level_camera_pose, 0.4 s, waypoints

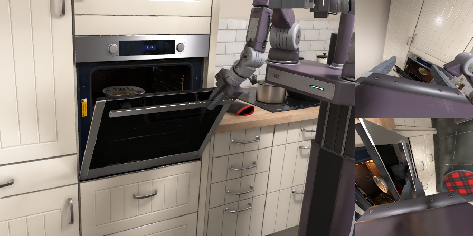R 146 404 1481, -47 78 42, 39 61 -69, 12. L 293 11 1190, -88 7 47, 46 -9 88, 110. Camera 1503, 1 30 95, 100 -4 0
R536601620453578542539561431012 L573503547412507547546491588110

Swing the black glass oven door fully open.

R545618606450573547537566435000
